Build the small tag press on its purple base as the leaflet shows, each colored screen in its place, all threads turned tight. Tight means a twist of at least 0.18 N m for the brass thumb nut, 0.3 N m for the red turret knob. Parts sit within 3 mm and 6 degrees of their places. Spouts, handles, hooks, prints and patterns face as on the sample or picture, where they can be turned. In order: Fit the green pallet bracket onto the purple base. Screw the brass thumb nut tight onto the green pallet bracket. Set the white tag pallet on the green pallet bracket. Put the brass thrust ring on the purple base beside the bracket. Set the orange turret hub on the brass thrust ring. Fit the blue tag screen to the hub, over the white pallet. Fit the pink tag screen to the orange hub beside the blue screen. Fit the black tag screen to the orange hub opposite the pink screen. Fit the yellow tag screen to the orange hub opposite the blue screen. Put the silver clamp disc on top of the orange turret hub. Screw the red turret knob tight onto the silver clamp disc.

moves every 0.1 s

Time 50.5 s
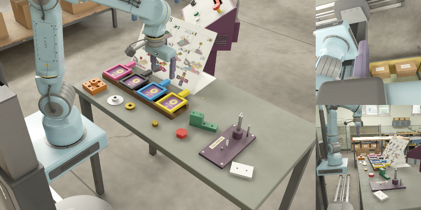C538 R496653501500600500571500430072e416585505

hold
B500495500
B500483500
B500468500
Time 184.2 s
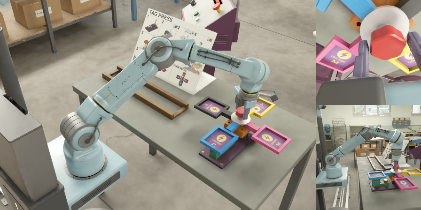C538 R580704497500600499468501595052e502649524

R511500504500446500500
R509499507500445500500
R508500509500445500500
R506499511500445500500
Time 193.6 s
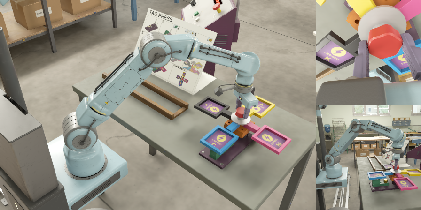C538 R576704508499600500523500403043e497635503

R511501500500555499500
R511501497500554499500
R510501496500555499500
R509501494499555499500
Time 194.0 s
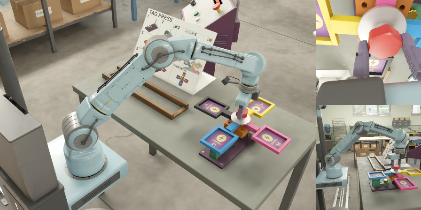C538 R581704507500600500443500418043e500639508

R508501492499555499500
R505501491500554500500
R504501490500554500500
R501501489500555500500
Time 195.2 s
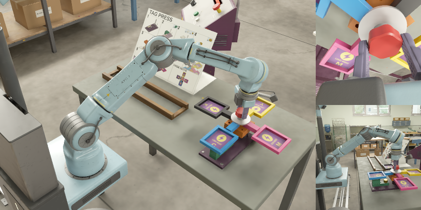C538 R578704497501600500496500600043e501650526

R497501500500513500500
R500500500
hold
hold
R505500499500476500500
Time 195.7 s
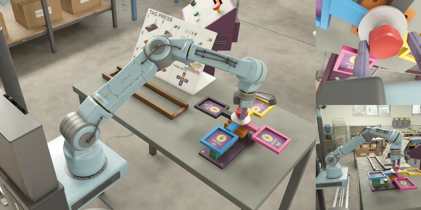C538 R577704497501600500508500600052e501651528

R510500498500452500500
R512499501500443500500
R511500505499442500500
R509500508499443500500
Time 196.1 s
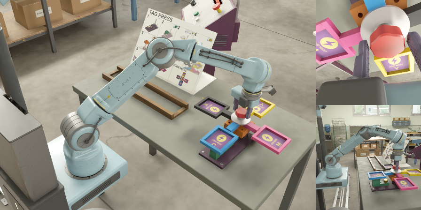C538 R582704498501600499434501575052e502647519

R507500510500444501500
R505499511500443501500
R502500512500443500500
R499500513500443500500
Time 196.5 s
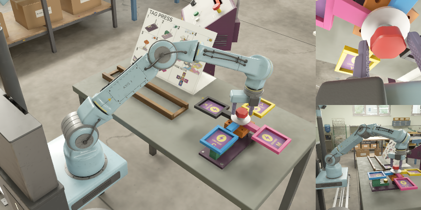C538 R584704502500600499400500508052e503644513

R497500512500444500500
R494500510500444500500
R492499509499444500500
R490500507499443501500
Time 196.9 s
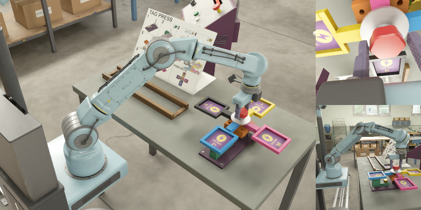C538 R582704507501600499437500422052e501640509

R489500506500443501500
R488500503500443500500
R487500500500444500500
R488500497499443501500
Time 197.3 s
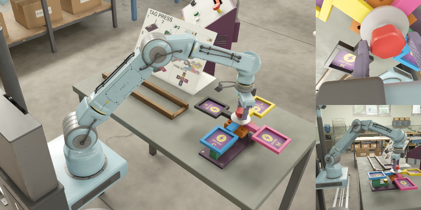C538 R577704509500600499519499402052e497634503

R489499494499443500500
R490500493500444500500
R492500491500445501500
R495500490500448501500
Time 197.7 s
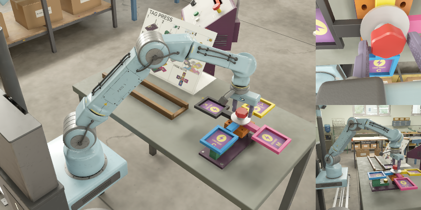C538 R572704506500600499587499451052e494630496

R497500489500449500500
R499499488500448500500
R501500489500448500500
R503501490500450501500
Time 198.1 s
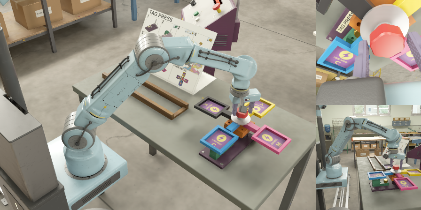C538 R572704502501600499598500518052e494629488

R505500490500450501500
R506500491500454500500
R505500494500467500500
R504500497500477500500
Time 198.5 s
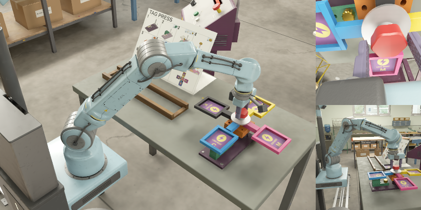C538 R574704498501600499560500580052e496631482

R504501499500482500500
R503500498500483500500
R504500499500483500500
R504500499500483500481e505505492
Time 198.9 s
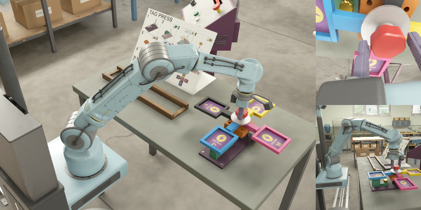C538 R575704497501600500536500593052e497633480

R503500499500488501500e505506489
R501500501500495500500
R500500500
hold
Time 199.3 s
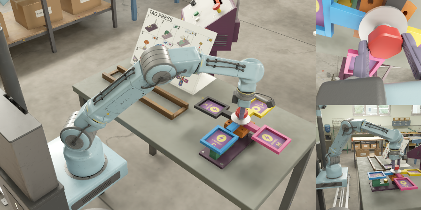C538 R576704498501600500525500597044e499634478

R500500499
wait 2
R500504499
R500511499
R498513501500514500500
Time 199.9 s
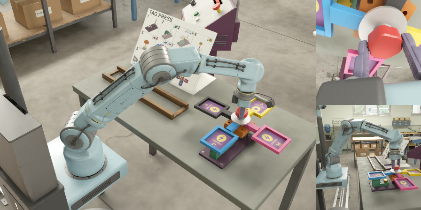C538 R576704498501600500525500597044e499634478

R495514503500535501500
R493513504500548501500
R494513506500551501500
R494513507500552501500
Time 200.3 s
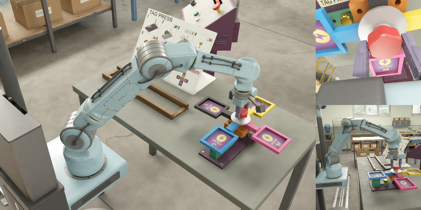C538 R573704499502600500577499564044e496631482

R496513509500553501500
R498513509501552502500
R500513509501552501500
R502513510501554501500
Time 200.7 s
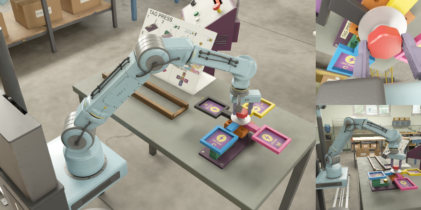C538 R572704503502600499600498491044e494630489

R504513509501554501500
R506513508501555501500
R507513507501556501500
R509513506501556501500
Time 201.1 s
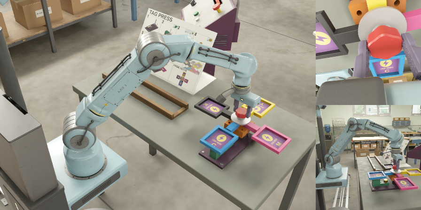C538 R574704507502600499570498428044e495632497

R510513504501557501500
R511513502502559501500
R511513499502559501500
R511513497502560500500
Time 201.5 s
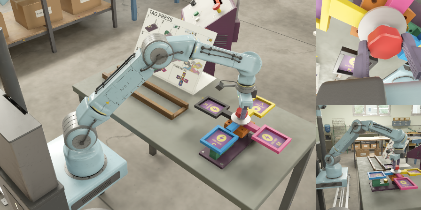C538 R579704508501600498481498402044e499637504

R510513495502561500500
R508513493502559500500
R507513491502559499500
R505513490502560499500
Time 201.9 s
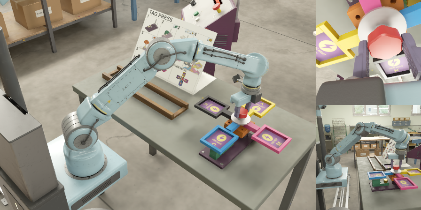C538 R583704505500600498411499454044e502642509

R502513489502560499500
R500513489501561499500
R497513489501560499500
R495513490500560499500
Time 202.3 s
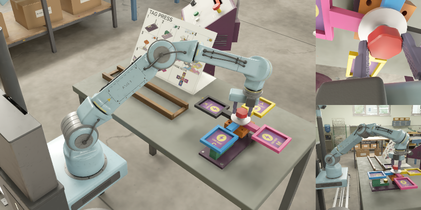C538 R583704501499600500404499529043e503644513

R493513491500560499500
R491513494499559500500
R491513496499555500500
R493513498499541500500
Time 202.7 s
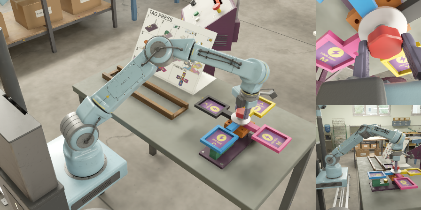C538 R580704498501600501462499592044e501645520

R495513499499526501500
R498513500499513501500
R499513500498506501500
hold
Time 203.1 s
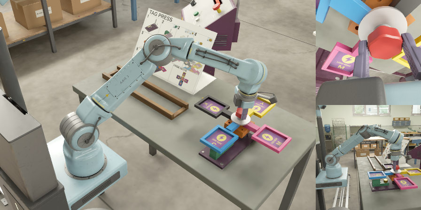C538 R578704497502600501492499600044e500646522

hold
R497512500498518501500
R494512500498533502500
R493512501498538502500
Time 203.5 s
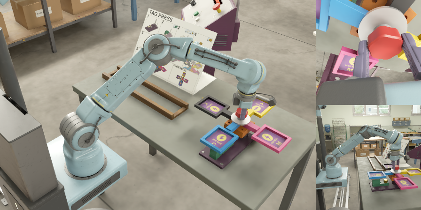C538 R577704497501600501514499599044e500647525

R494512502499537501500
R496512502499524501500
R498511501499511502500
R499510500
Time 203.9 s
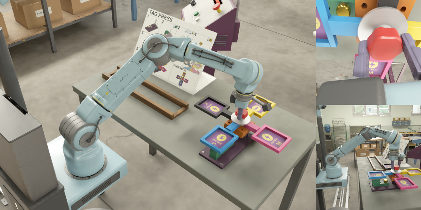C538 R575705498502600500546499589043e499650530

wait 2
R499508500
R499506500
R499504500
R499502499499502502515
R499501499
hold
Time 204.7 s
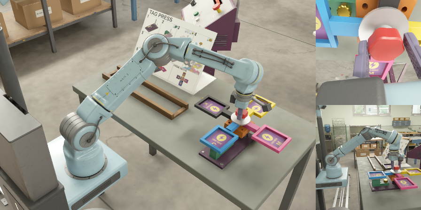C538 R575705498501600499547500588052e499650529

R500500501
R500500500500501500500
R500500500
hold
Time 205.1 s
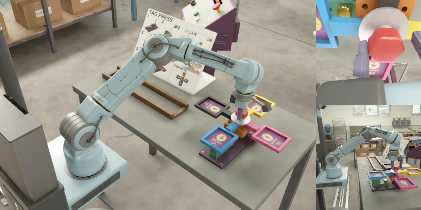C538 R575705498501600499548500588058e499650530

hold
hold
R499495498500499499500
R499488496500498498500
R499477496
